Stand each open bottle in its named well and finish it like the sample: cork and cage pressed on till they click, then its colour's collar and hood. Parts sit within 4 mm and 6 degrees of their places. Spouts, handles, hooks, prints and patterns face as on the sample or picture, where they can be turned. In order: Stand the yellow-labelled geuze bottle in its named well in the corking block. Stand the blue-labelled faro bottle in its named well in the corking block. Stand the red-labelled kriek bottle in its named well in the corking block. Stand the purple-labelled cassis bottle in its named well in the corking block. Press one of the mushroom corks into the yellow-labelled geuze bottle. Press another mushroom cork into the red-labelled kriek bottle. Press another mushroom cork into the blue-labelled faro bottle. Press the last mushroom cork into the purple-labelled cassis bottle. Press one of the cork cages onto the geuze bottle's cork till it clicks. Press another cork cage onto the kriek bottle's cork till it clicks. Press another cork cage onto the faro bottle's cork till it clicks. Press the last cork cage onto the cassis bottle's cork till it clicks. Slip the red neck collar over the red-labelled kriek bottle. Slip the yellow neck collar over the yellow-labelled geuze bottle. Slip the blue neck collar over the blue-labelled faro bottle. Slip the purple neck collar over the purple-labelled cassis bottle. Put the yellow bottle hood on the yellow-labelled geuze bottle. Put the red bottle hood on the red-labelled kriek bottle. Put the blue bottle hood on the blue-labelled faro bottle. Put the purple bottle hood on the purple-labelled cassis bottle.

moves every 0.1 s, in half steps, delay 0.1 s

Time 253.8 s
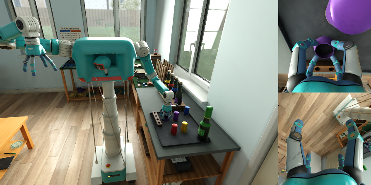C526 R373558444499600501599501515126t500427623i572500623m500572623r428500623e313526477 L563687524500600500581500441051t500531623i531500623m500467623r467500623e532615587

Lm500502500r502500500
hold
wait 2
L501498498
hold
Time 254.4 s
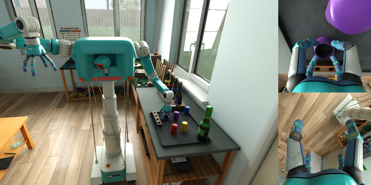C526 R373558444499600501599501515126t500427623i572500623m500572623r428500623e313526477 L563687524500600500581500441051t500531623i532500623m500467623r467500623e532615587

hold
hold
L500478500
L500452500
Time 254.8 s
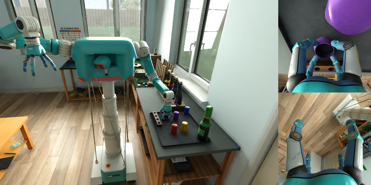C526 R373558444499600501599501515126t500427623i572500623m500572623r428500623e313526477 L563687524500600500581500441051t500531623i531500623m500467623r467500623e532615588

L502426501
L504408505e512484519
L514402515e530470529
L525404528e544454539
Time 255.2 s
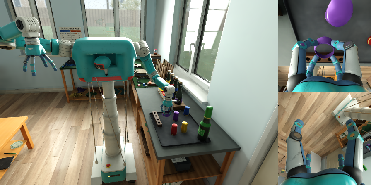C526 R373558444499600501599501515126t500427623i572500623m500572623r428500623e313526477 L564670524500600500581500441051t500531623i531500623m500467623r467500623e536611593

L537414544e537450544
L545424558
L547428563
L544426564
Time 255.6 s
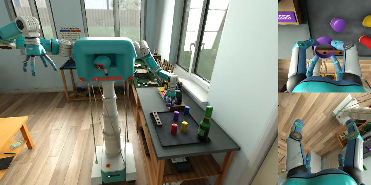C526 R373558444499600501599501515126t500427623i572500623m500572623r428500623e313526477 L572652535500600500580500441051t500531623i531500623m500467623r467500623e542600603

L541422565
L539422561
L539420561
L540418560500498500500
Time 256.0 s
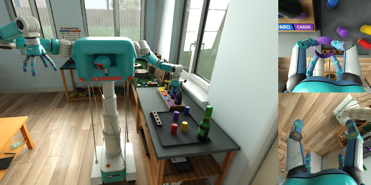C526 R373558444499600501599501515126t500427623i572500623m500572623r428500623e313526477 L581635549500600500580500441051t500531623i531500623m500467623r467500623e544588612

L542420559e501460526
L544422560
L546428565
L546440568
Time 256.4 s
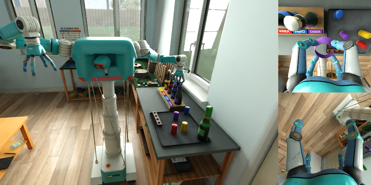C526 R373558444499600501599501515126t500427623i572500623m500572623r428500623e313526477 L590618562500600500581500441051t500531623i531500623m500467623r467500623e544578617

L545462570
L542484563
L530500545
L514510524
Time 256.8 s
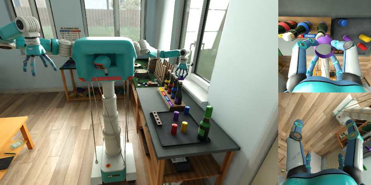C526 R373558444499600501599501515126t500427623i572500623m500572623r428500623e313526477 L600611576500600500581500441051t500531623i531500623m500467623r467500623e544573620

hold
L501502503
Li499499500
Li499499500
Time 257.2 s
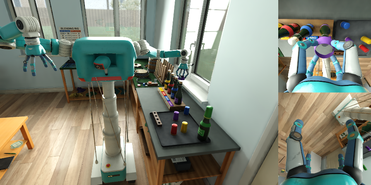C526 R373558444499600501599501515126t500427623i572500623m500572623r428500623e313526477 L601613578500600500581500441051t500531623i531500623m500467623r467500623e543573620

L500500500i499499500
L503514499i499499500
L505530499
L503548499r502499500
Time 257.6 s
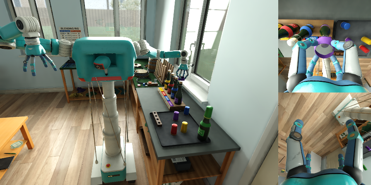C526 R373558444499600501599500515126t500427623i572500623m500572623r428500623e313526477 L601616578500600500581500441051t500531623i532500623m500467623r468500623e543574620

L502558501r502499500
L499564502i498499500r502499500e487536490
L499566502i498499500
L500566500
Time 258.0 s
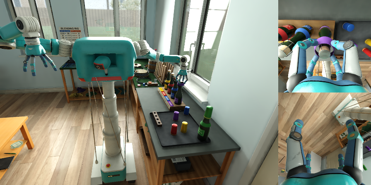C526 R373558444499600501599500515126t500427623i572500623m500572623r428500623e313526477 L602631578500600500581500441051t500531623i531500623m500467623r468500623e541581618

L500560500i499499500
L498548499i499499500
L498532499
L500516500i499499499r501499499
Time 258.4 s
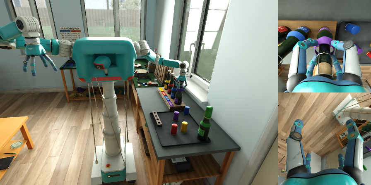C526 R373558444499600501599500515126t500427623i572500623m500572623r428500623e313526477 L602642578500600500581500441051t500531623i532500623m500467623r468500623e539585616

Li499499499r501499499
hold
Li499499500r502499500
Lr501499500
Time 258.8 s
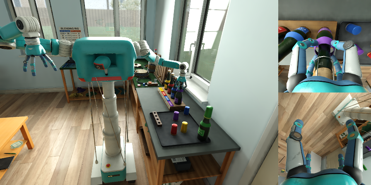C526 R373558444499600501599501515126t500427623i572500623m500572623r428500623e313526477 L602642578500600500581500441051t500531623i532500623m500467623r467500623e539586616

Lt500499500m500501500
Lt500501500i501500500m500499500r499500500
Lt500502500i502500500m500498500r498500500
Lt500502500m500498500r498500500
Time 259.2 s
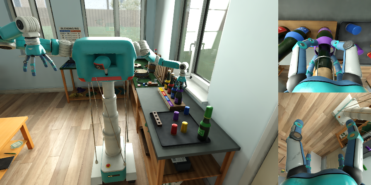C526 R373558444499600501599501515126t500427623i572500623m500572623r428500623e313526477 L602642578500600500581500441053t500532623i533500623m500466623r467500623e539586616

hold
Lt500505500i504500500m500497500r497500500
L500494500r497500500
L500486500
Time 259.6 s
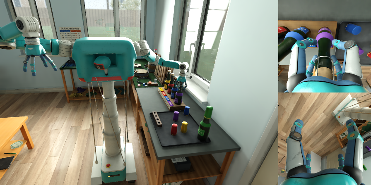C526 R373558444499600501599501515126t500427623i572500623m500572623r428500623e313526477 L602642578500600500581500441060t500536623i536500623m500463623r464500623e539586616

L499468502i502500500
L500448500r499500500
L500424500e508474509
L500408500e512466511
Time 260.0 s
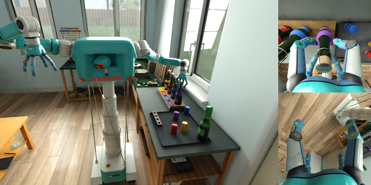C526 R373558444499600501599501515126t500427623i572500623m500572623r428500623e313526477 L602631578500600500581500441062t500537623i537500623m500463623r463500623e541581618

L500412500e513466510
L500428496i499500500r501500500
L500456472t500498500i498500500m500502500r502500500
L496484447
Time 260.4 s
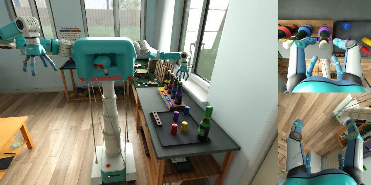C526 R373558444499600500599501515126t500427623i572500623m500572623r428500623e313526477 L601616575501600500581500441061t500537623i537500623m500463623r463500623e544575619

L492508422i498500500m500502500r502500500
L492526405i499500500m500501500r501500500
L491540398
L490548400
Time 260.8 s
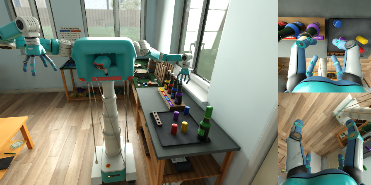C526 R373558444499600501599501515126t500427623i572500623m500572623r428500623e313526477 L599621556500600500581500441058t500536623i535500623m500464623r465500623e553580610

L492554405e542518450
L492556405e542516446
L490554404
L491552403
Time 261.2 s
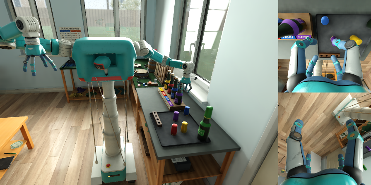C526 R373558444499600500599500515126t500427623i572500623m500572623r428500623e312526477 L597634535500600500581500441058t500536623i535500623m500464623r465500623e562585598

L492550401
L492548401
L492546401
L492548401500502500500e509540411
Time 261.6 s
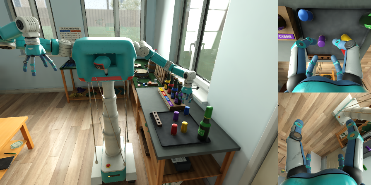C526 R373558444499600500599500515126t500427623i572500623m500572623r428500623e312526477 L596645513500600500581500441058t500536623i535500623m500464623r465500623e568592580

L490552404
L488556408
L488558417498500499500
L487556430
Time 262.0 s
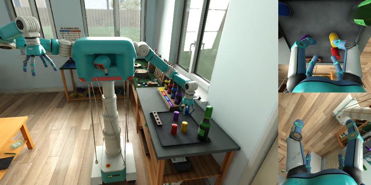C526 R373558444499600501599501515126t500427623i572500623m500572623r428500623e312526477 L594657492500600501581501441058t500536623i535500623m500464623r465500623e568600560

L489546455
L493532475
L496516491
hold
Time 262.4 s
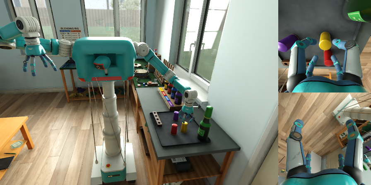C526 R373558444499600501599501515126t500427623i572500623m500572623r428500623e313526477 L592665485500600500581500441058t500536623i535500623m500464623r465500623e565603552

hold
hold
hold
hold
L501496503
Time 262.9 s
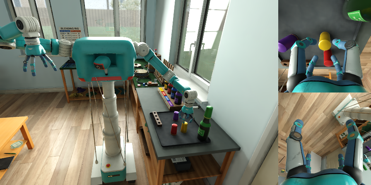C526 R373558444499600501599501515126t500427623i572500623m500572623r428500623e313526477 L592665485500600500581500441058t500536623i535500623m500464623r465500623e565603552

hold
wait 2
L500510500t500499500i498500500m500501500r502500500
L498524499t500496499i494500499m500506499r506500499
L498534499t500497500i497500500m500503500r503500500
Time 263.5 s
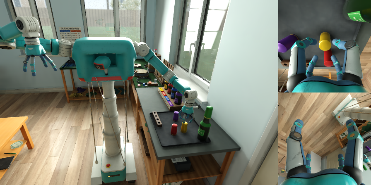C526 R373558444499600501599501515126t500427623i572500623m500572623r428500623e313526477 L592667485500600500581500441057t500535623i535500623m500465623r465500623e565604552

L500536500i497500500m500503500r503500500
L499532502t500497499i496500499m500504499r504500499e485514489
L499522502t500499500i498500500m500501500r502500500
L500510500t500497499i495500499m500505499r505500499
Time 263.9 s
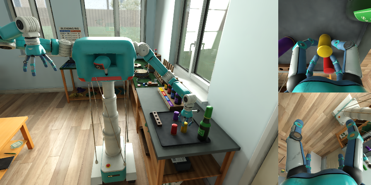C526 R373558444499600501599501515126t500427623i572500623m500572623r428500623e313526477 L592675485500600500581500441049t500531622i530500622m500470622r470500623e562606550

L500502500t500500501i499500500m500501500r501500500
Lt500498499i496500499m500504499r504500499
Lt500498501i498500501m500502501r502500501
Lt500496501i497500501m500503501r503500501
Lt500497501i497500501r503500501
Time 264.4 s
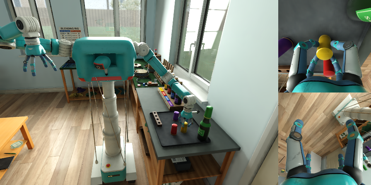C526 R373558444499600501599501515126t500427623i572500623m500572623r428500623e313526477 L592676485500600500581500441043t500529623i527500623m500473622r473500623e562606550

Lt500495500i499500500m500504500r501500500
Lt500498499i497500499m500502499r503500499
Lt500497498i494500498m500505498r506500498
hold
Lt500497499m500504499
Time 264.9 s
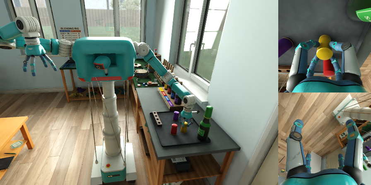C526 R373558444499600501599501515126t500427623i572500623m500572623r428500623e313526477 L592676485500600500581500441038t500526623i525500623m500475623r475500623e562606550

hold
hold
L500476500
L499452502i496500499
L500428504
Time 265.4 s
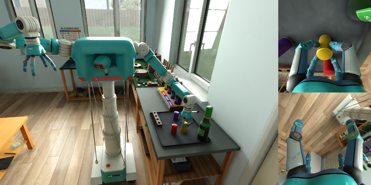C526 R373558444499600501599501515126t500427623i572500623m500572623r428500623e313526477 L592672485500600500581500441038t500526623i525500623m500475623r475500623e564605551

L498418512
L492418539
L483428566e506484575
L478442587
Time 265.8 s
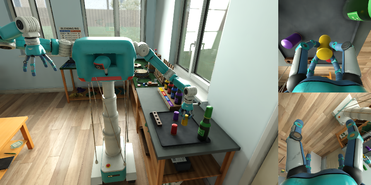C526 R373559444499600501599501515126t500427623i572500623m500572623r428500623e313526477 L591656491500600500581500441038t500526623i525500623m500475623r475500623e567600563

L475454596
L476460599
L477464600e475476596
L481464602e466474596
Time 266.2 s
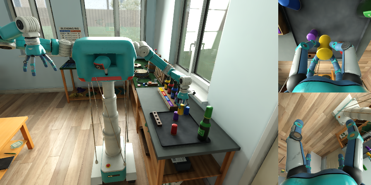C526 R373558444499600501599501515126t500427623i572500623m500572623r428500623e313526477 L585646512500600500581500441038t500526623i525500623m500475623r475500623e564595585

L483466603
L485466602
L485468602
L485468602
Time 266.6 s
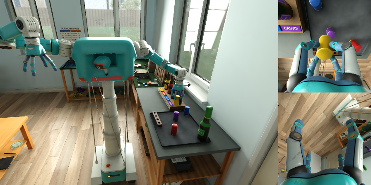C526 R373558444499600501599501515126t500427623i572500623m500572623r428500623e313526477 L582639534500600500580500441038t500526623i525500623m500475623r475500623e554586605

L487468603
L489468604e425464570
L489468604e411490555
L488466601e404508540
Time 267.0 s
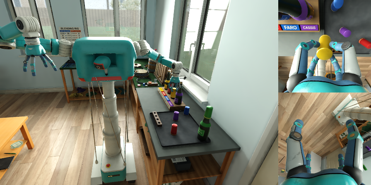C526 R373558444499600501599501515126t500427623i572500623m500572623r428500623e313526477 L579633557500600500580500441038t500526623i525500623m500475623r475500623e537579620

L489462600e407510530
L488460601e416496526
L487458599e428490521
L489454600e435486518
